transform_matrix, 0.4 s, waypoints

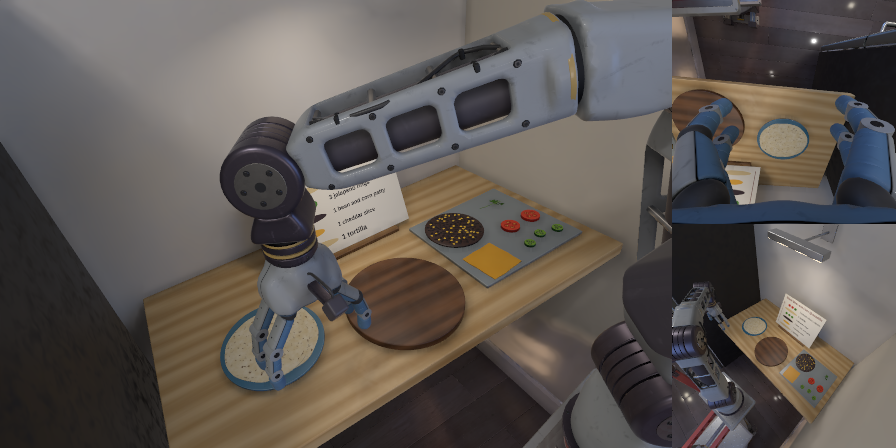R 578 348 291, -1 0 -100, 0 100 0, 116, tips 18 -66 147, 18 66 147, -18 66 147, -18 -66 147. Camera 261 474 698, 71 -42 -57, -58 -80 -14
matrix: -1.000 0.000 -0.005 0.578 0.000 1.000 -0.001 0.348 0.005 -0.001 -1.000 0.291; gripper: 0.116; thumb: 0.018 -0.066 0.147; index: 0.018 0.066 0.147; middle: -0.018 0.066 0.147; ring: -0.018 -0.066 0.147

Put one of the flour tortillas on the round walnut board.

matrix: -1.000 0.019 -0.001 0.681 0.019 1.000 -0.001 0.369 0.001 -0.001 -1.000 0.289; gripper: 0.090; thumb: 0.018 -0.055 0.147; index: 0.018 0.049 0.147; middle: -0.018 0.049 0.147; ring: -0.018 -0.049 0.147
